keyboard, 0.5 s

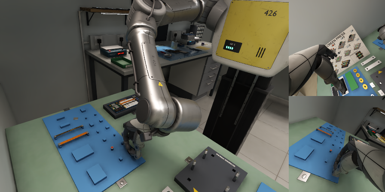R -13 410 354, -17 98 -10, -59 -2 80, 0, tips 18 39 123, 19 64 124, 7 47 74, -11 44 66. L 254 117 105, 0 100 0, 76 0 66, 104, tips 9 10 133, 25 -112 135, 7 -113 135, -11 -113 131. Base. Camera 1229, 4 50 87, 100 -7 0

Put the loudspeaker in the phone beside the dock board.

R> d4 r12 w11 x1 thumb -1 0 1 middle 0 0 -5 ring 0 1 -4
